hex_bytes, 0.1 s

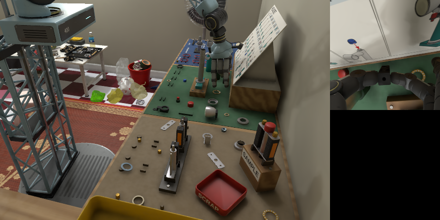R 315 520 1162, 31 95 3, -46 17 -87, 18, tips 0 -23 157, 30 101 174, 0 19 160, -30 101 174. Base. Camera 1359, 0 54 84, 100 0 0

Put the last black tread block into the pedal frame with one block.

86381C6E3800800800F9F800800800800800800800800800800800800800800800
